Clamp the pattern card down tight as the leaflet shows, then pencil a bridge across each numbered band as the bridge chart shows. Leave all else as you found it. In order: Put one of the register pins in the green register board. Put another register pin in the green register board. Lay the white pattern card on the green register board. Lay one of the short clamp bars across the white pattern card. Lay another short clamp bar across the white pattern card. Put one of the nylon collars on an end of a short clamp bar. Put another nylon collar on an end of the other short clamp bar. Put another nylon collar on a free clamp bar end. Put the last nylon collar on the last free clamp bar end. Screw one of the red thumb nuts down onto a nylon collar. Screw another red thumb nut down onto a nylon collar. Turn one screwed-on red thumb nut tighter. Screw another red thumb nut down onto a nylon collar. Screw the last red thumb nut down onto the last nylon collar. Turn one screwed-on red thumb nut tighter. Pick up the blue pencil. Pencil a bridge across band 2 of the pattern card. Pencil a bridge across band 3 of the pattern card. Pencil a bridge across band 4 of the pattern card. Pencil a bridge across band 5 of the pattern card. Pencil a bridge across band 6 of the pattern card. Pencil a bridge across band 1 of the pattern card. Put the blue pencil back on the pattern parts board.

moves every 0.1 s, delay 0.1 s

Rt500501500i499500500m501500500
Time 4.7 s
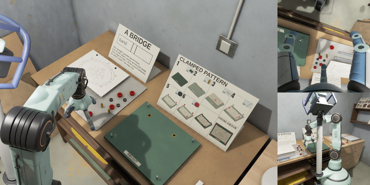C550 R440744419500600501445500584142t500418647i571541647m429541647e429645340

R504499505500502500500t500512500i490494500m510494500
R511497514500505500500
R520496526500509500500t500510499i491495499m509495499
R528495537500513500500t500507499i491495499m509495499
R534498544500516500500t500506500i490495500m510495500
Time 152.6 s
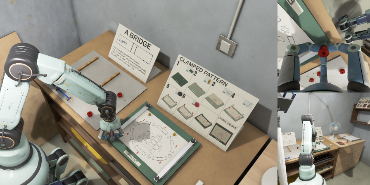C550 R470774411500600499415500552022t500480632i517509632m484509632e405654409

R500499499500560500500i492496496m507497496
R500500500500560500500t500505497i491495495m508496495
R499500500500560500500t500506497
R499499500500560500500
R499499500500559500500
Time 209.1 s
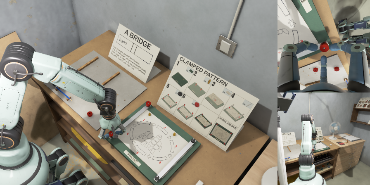C550 R470769410500600500402501520035t500474632i522513633m478513633e402652408

hold
R500503500
R499509500
R499512500
R499513500500499500500
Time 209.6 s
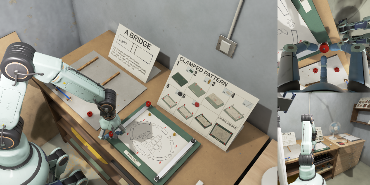C550 R470771411500600500402500520035t500474632i522513633m478513633e404653409

R500509500
R500504500
hold
Rt500502500i499500500m501500500
Rt500506500i496498500m504498500
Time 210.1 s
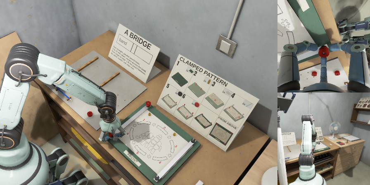C550 R470774411500600500402500519035t500474632i522513633m478513633e405654409

hold
Rt500504500i496497500m504497500
Rt500503500i496497500m504497500
Rt500498500i499500500m504497500
Rm505498500
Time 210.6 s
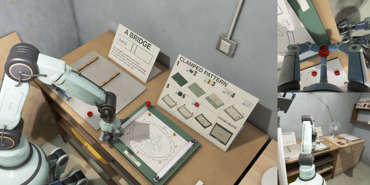C550 R470774411500600500402500519025t500479633i518511633m483509633e405654409

Rt500501499i497498498m502499498
Rt500505498i493496496m505497496
hold
Rt500503498i495497497m504498497
Ri494496497m505498497
Rt500504498i493496496m506497496
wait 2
R500500500500523501500t500505497i492495495m507496495
R500499500500546501500t500508495i487492491m512493491
R501499500499554500500t500511494i484491489m515491489
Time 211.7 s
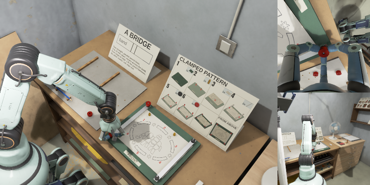C550 R470774411500600500409500541022t500481632i517509632m485510632e405654409

R500499500499554500500t500512492i482491486m516489487
R500499500500555500500t500514492i480490485m517488486
R500499500500555500500t500515491i480489484m518487485
R500499500500555500500
R500499500500555500500
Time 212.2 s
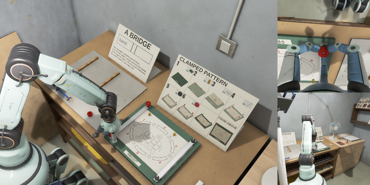C550 R470774411500600500487500599020t500481632i516509632m486509631e406654409

R499499500500555500500m517487485
R499499500500556500500
R499498500500555500500
R499498500500555500500
R498499500500555500500
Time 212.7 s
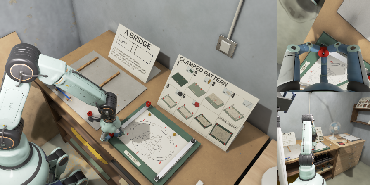C550 R470774410500600501578500562020t500481632i515509632m486509632e405654409

R498499500500555500500
R498499500500554500500
R498499501500555500500
R499499501500555500500
R499499501500553500500
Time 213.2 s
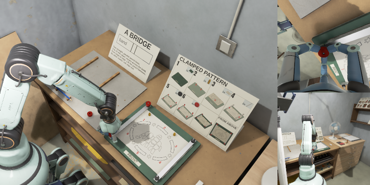C550 R470774410501600501594500465020t500481632i515509632m486510631e405654409

R499499501500549500500
R499499501500545500500
R499499502500542500500t500514490i479491485m515484485
R500499502499540500500i478494485m513481486
R500499501499531500500i477496485m511478485
